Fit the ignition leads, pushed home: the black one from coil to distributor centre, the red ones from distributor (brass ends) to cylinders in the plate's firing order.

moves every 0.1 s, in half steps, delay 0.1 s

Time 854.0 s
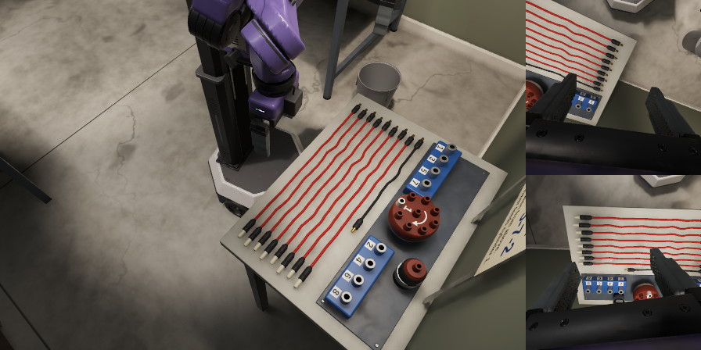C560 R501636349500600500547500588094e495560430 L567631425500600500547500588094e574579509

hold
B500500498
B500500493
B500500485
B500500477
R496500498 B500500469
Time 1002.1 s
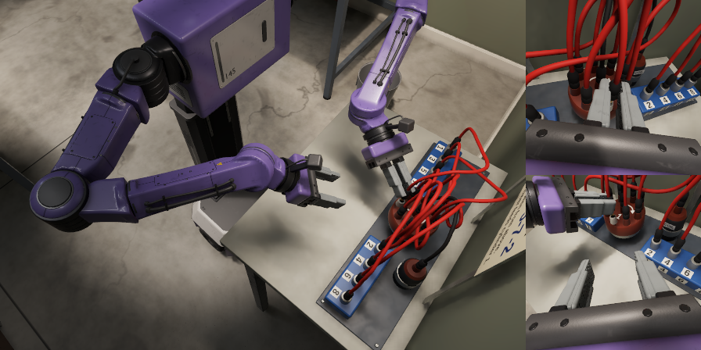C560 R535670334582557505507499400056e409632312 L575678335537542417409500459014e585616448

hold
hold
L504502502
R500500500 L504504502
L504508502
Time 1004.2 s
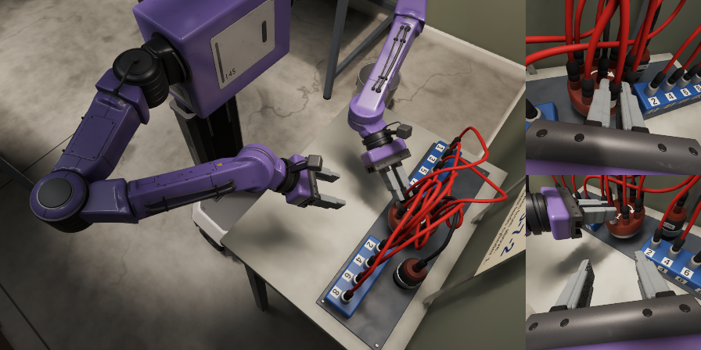C560 R535670334582558505507499400056e409633312 L575683335537543418409500459014e585619448

hold
L500500500500500500500
hold
hold
hold
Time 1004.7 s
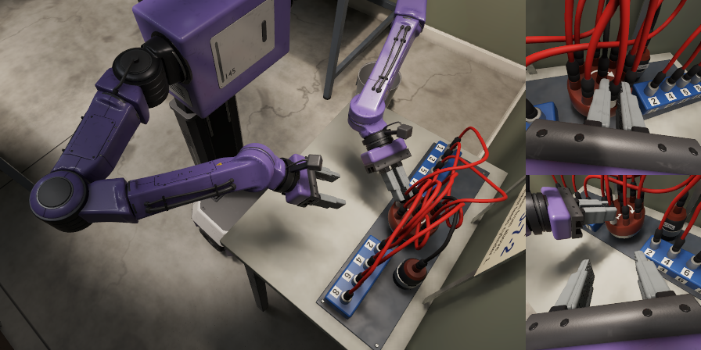C560 R535670334582557505507499400056e409632312 L575683335537543418409500459014e585619447

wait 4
L500500500500500500510
L500500500500500500507
hold
hold
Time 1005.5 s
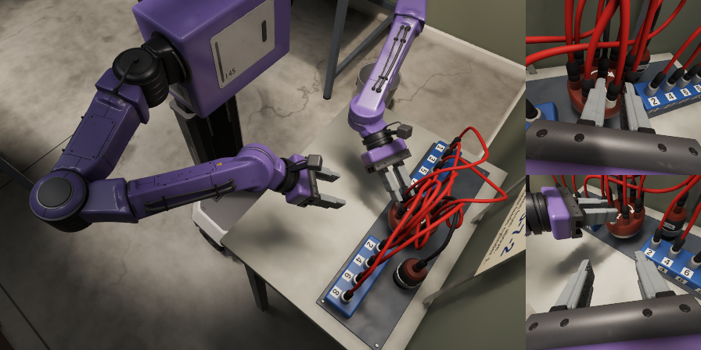C560 R535670334582557505507499400056e409632312 L575683335537543418409500459021e585619447

L498500504
L496494511
L491488525
L481480547
L470472570500502500500
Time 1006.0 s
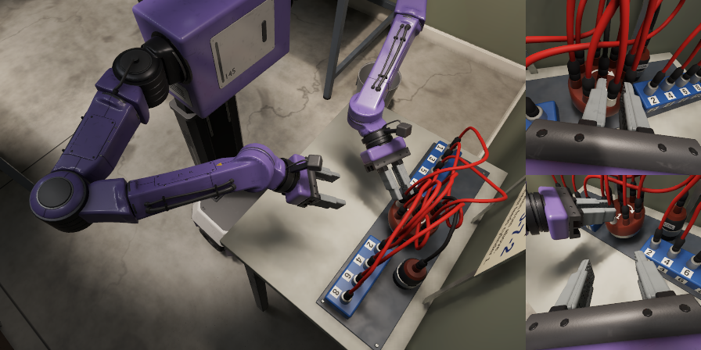C560 R535670334582557505507499400056e409633312 L575682336537543418409500459021e585619449

L463456596503506499500
L464440615506512501500
L478426623511524504500
L493420621518534505535
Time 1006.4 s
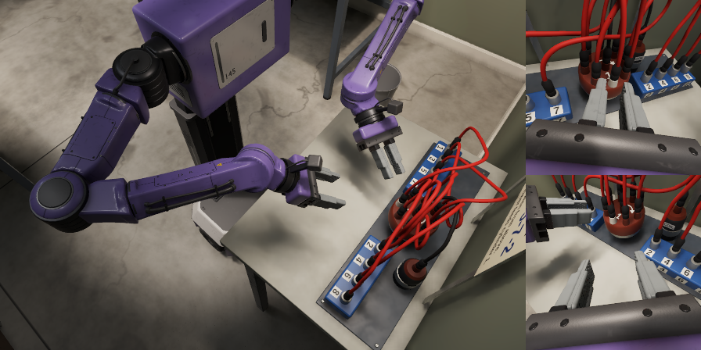C560 R535670334582557505507499400056e409633312 L570676350535544417408500461021e587614460

L504436614521542507500
L505460599521544507500
L504494571515538506500
L503520545509526505500
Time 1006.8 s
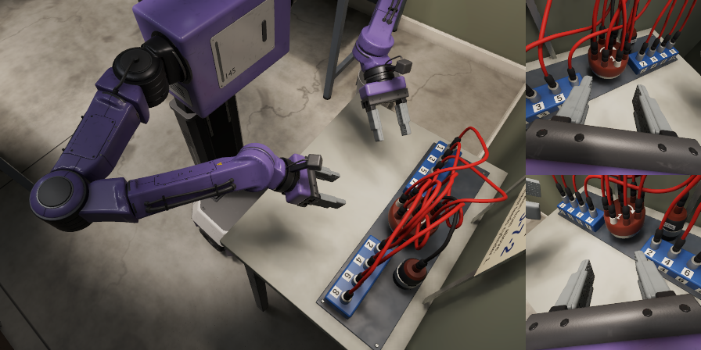C560 R535670334582557505507499400056e409633312 L570666369518554418402501480056e583606489

L504532523
L503530511504506502500
hold
L501508503
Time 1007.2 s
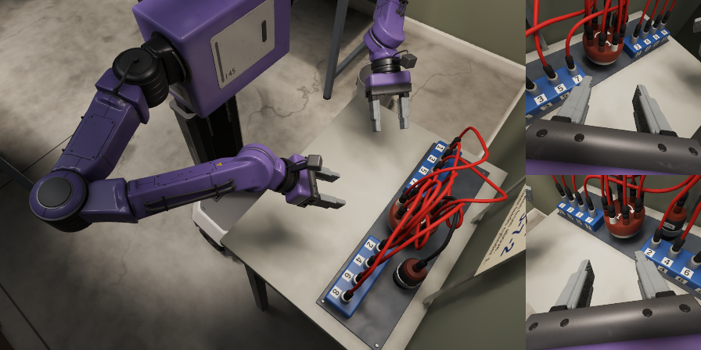C560 R535670334582557505507499400056e409633312 L571670374507557418400500491056e581606496

hold
hold
hold
hold
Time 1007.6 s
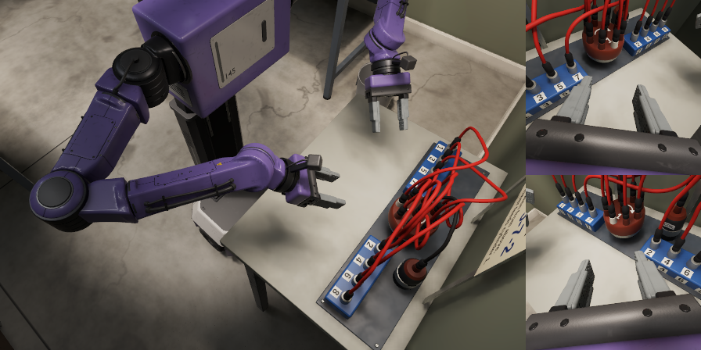C560 R535670334582557505507499400056e409633312 L571671375507558419400500492056e581606495

hold
hold
hold
hold
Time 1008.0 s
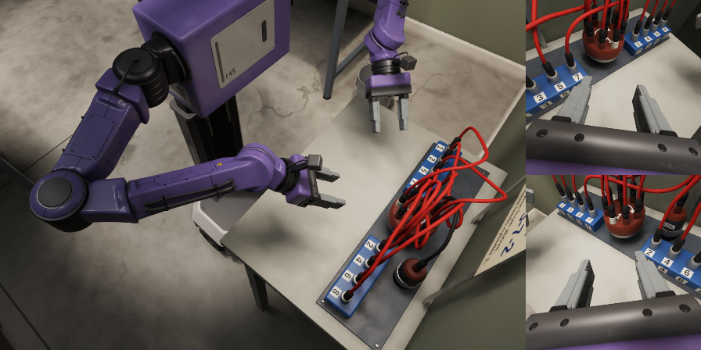C560 R535670334582558505507499400056e409633312 L571671375507558419400500492056e581606495

hold
hold
hold
hold
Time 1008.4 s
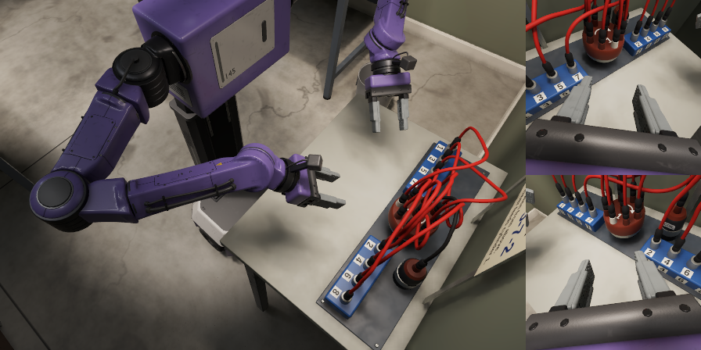C560 R535670334582557505507499400056e409633312 L571671375507558419400500492056e581606495

done
